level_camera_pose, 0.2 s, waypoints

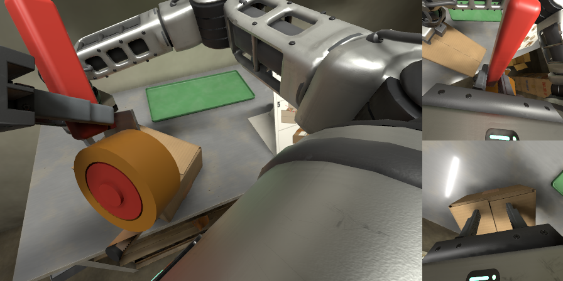R -280 400 305, -10 100 1, 41 3 91, 57. L -134 154 149, 42 74 53, 91 -37 -19, 22. Base. Head -43 53. Camera 1339, 0 80 60, 100 0 0
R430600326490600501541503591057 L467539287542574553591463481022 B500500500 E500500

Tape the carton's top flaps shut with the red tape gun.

R430601327491600501541503591058 L480543294549564558587466465000
